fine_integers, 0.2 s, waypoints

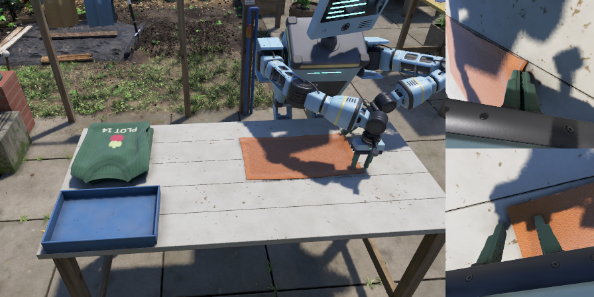R 582 61 821, 0 -7 -100, 3 -100 7, 44. L 364 67 826, 2 -72 -70, -1 70 -72, 3. Base. Camera 1657 -567 1798, -78 5 -63, 7 100 0
58249,6063,82095,30681,433,-74,4428,36448,6723,82628,-231,28796,-12157,256,0,0,0

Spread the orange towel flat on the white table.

58243,6079,81486,30664,618,-37,4428,36429,6743,82609,-190,28825,-12239,54,-26,-28,0
